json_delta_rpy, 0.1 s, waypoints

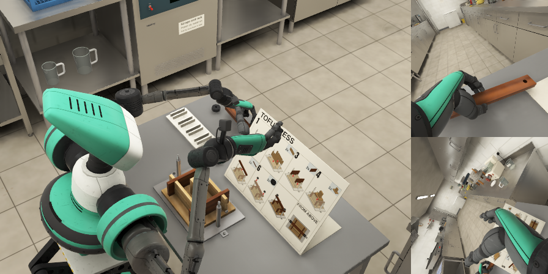R 444 -256 519, 74 67 -4, 64 -72 -26, 96, tips 15 -12 123, 21 106 124, 4 106 125, -13 107 122, -28 104 102. L 732 115 46, -1 -35 -94, -100 4 0, 27, tips 14 -24 124, 24 -65 126, 6 -66 125, -10 -40 61, -21 -40 56. Base. Camera -219 -974 1409, 40 59 -70, 83 -56 1

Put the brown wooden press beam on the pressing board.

{"right": {"position": {"x": 0.1, "y": -0.4, "z": 0.7}}, "left": {"position": {"x": -59.8, "y": 29.9, "z": 21.8}, "rotation": {"roll": -0.2, "pitch": 0.3, "yaw": 0.4}, "grip": 0.13, "thumb": {"thumb_x": 2.9, "thumb_y": -24.5, "thumb_z": -7.0}, "index": {"index_x": -1.9, "index_y": 12.9, "index_z": -4.1}, "middle": {"middle_x": -0.5, "middle_y": 9.4, "middle_z": -4.0}, "ring": {"ring_x": 0.0, "ring_y": -0.4, "ring_z": -3.3}, "little": {"little_x": -0.1, "little_y": -0.3, "little_z": -2.3}}, "base": {"forward": 0.3, "left": -0.2, "turn_left": 0.0}}
